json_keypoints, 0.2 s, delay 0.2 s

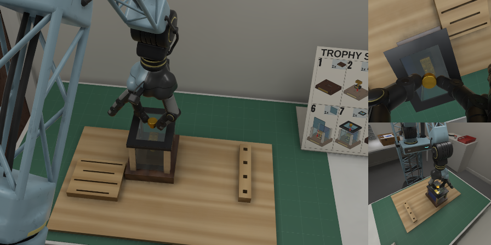R 701 1 170, 0 3 -100, 22 97 3, 22, tips 0 -24 175, 30 103 173, 0 21 178, -30 104 173. Camera -83 -277 963, 70 17 -70, 27 -96 3
{"arm": {"points": [701.5, -3.0, 290.0, 696.7, -19.4, 169.4, 706.0, 21.2, 170.7], "thumb": [0.0, -24.4, 175.2], "index": [30.3, 103.3, 173.2], "middle": [0.0, 20.6, 177.8], "ring": [-30.3, 103.7, 173.1]}}

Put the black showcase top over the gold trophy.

{"arm": {"points": [701.7, -3.0, 305.4, 695.7, -24.3, 184.7, 707.1, 25.8, 186.2], "thumb": [0.0, -30.7, 175.1], "index": [30.3, 109.6, 169.0], "middle": [0.0, 27.4, 177.8], "ring": [-30.3, 108.7, 169.3]}}
